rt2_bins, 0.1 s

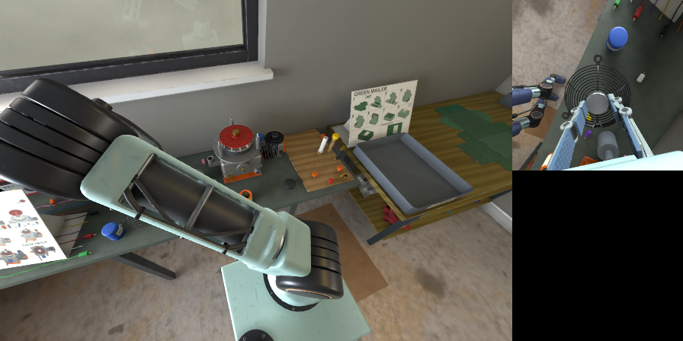R 430 399 939, 0 0 -100, 76 65 0, 47. Base. Camera -9 111 1538, 57 -20 -79, -33 -94 0

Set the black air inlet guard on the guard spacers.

0 128 128 147 128 128 130 186 128 128 128
